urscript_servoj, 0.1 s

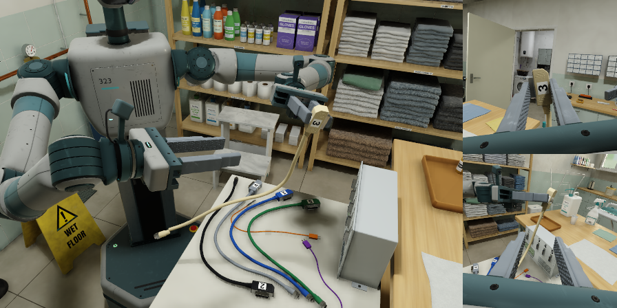R joints 76 6 -39 73 -70 73 -42, 645 172 453, -21 95 -24, 98 21 1, 50. L joints 33 84 -23 138 0 -39 -80, 613 378 473, 96 -19 18, -23 -94 24, 34. Torso joints 705. Camera 1144 30 821, -78 24 -59, 29 96 1
servoj([1.3217, 0.0979, -0.6879, 1.2790, -1.2179, 1.2727, -0.7300]) # right
rq_move(155) # right
servoj([0.5690, 1.4600, -0.4020, 2.4096, -0.0074, -0.6859, -1.3894]) # left
rq_move(187) # left
set_torso([0.705])

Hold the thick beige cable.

servoj([1.3759, -0.0013, -0.6841, 1.0647, -1.1657, 1.3558, -0.8691]) # right
servoj([0.6498, 1.3355, -0.4501, 2.2897, -0.0716, -0.3449, -1.4767]) # left
rq_move(255) # left
